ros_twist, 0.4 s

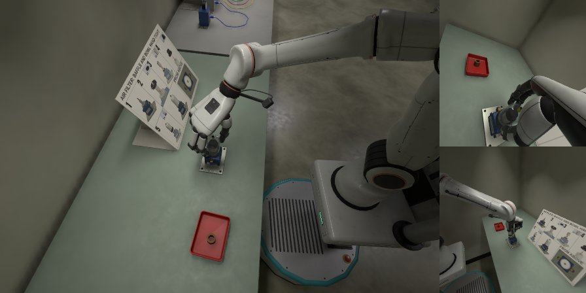R 578 -88 112, -1 0 -100, 77 64 -1, 53, tips 21 29 177, 34 103 178, 9 104 178, -14 57 94, -30 55 85. Base. Camera 543 300 722, 2 -53 -85, -100 -5 1

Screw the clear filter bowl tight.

twist: {linear: {x: -0.002, y: 0.000, z: 0.001}, angular: {x: 0.00, y: -0.01, z: -0.07}}
gripper: {position: 0.030}
thumb: {thumb_x: 0.000, thumb_y: 0.030, thumb_z: 0.000}
index: {index_x: -0.001, index_y: -0.030, index_z: 0.000}
middle: {middle_x: 0.000, middle_y: -0.030, middle_z: 0.000}
ring: {ring_x: 0.000, ring_y: 0.000, ring_z: 0.000}
little: {little_x: 0.000, little_y: 0.000, little_z: 0.000}
cmd_vel: {linear: {x: 0.000, y: 0.000}, angular: {z: 0.000}}
